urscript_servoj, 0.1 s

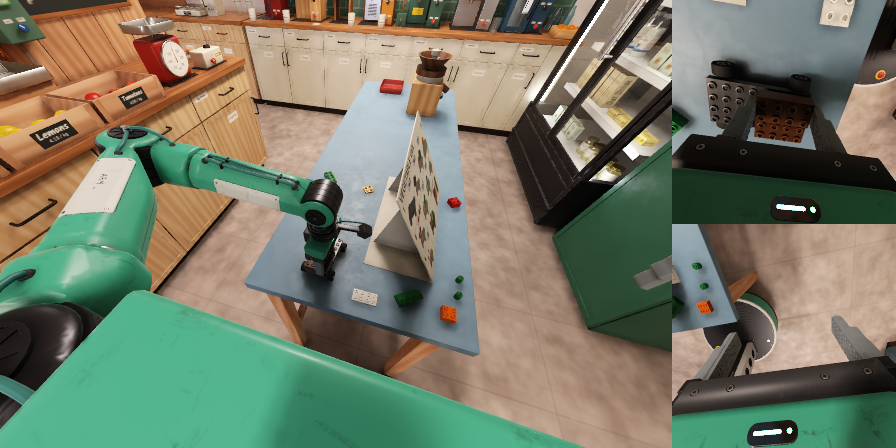R joints 144 83 -123 124 -74 103 -139, 402 -423 272, 0 0 -100, 0 -100 0, 110. L joints 86 43 -99 129 80 -83 -6, 416 142 59, 0 1 -100, -100 6 0, 62. Torso joints 565. Base. Head 17 50. Camera 128 22 572, 61 19 -77, 30 -95 0
servoj([2.5129, 1.4507, -2.1547, 2.1715, -1.2838, 1.8026, -2.4188]) # right
rq_move(0) # right
servoj([1.4977, 0.7438, -1.7344, 2.2540, 1.3907, -1.4452, -0.1088]) # left
rq_move(111) # left
set_torso([0.565])
set_base([0.000, 0.000, 0.0000])
set_head([0.3015, 0.8683])

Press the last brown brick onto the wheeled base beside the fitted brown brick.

servoj([1.4927, 0.7452, -1.7497, 2.2524, 1.3751, -1.4323, -0.1080]) # left
rq_move(136) # left
set_base([0.000, 0.000, 0.0002])
